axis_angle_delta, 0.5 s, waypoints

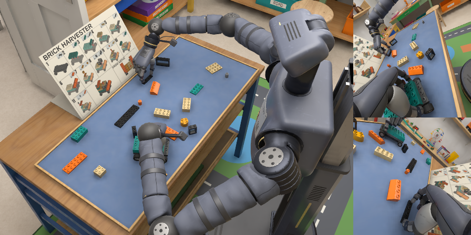R 618 -326 771, 0 0 -100, 34 94 0, 29, tips 15 16 124, 15 77 125, 6 43 74, -10 40 66, -21 39 59. L 443 36 795, -3 1 -100, -18 98 1, 43, tips 15 -7 124, 15 -85 125, 6 -45 63, -10 -42 56, -22 -42 51. Base. Camera 191 772 1859, 17 -63 -76, -97 -25 0

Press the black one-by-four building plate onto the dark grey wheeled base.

right position: -0.1 0.0 -0.3; rotation: -0.86 0.52 -0.01 0.2; thumb: 0.0 0.1 0.0; index: 0.0 0.1 0.0; middle: 0.0 0.0 0.0; little: -0.1 0.0 0.0
left position: 0.0 0.0 1.9; gripper: 5.2; thumb: 0.0 0.6 0.0; index: 0.1 -0.7 0.0; middle: 0.0 0.1 1.0; ring: 0.0 0.2 0.6; little: 0.0 0.2 0.4
base: 0.0 0.0 0.0
